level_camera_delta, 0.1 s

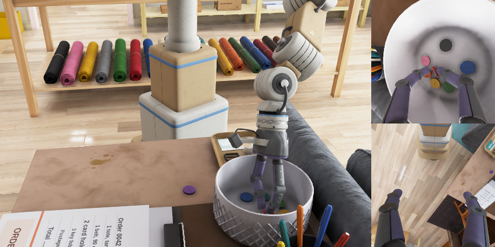R -292 100 1050, 0 100 0, 59 0 -81, 126, tips 0 -74 146, 0 74 147. L 155 496 549, -7 89 -45, -30 41 86, 14, tips 0 15 146, 0 -15 147. Camera 538, 0 49 87, 100 0 0

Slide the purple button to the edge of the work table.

R500500500500500500500 L500469500500500500501t500500500i500500500
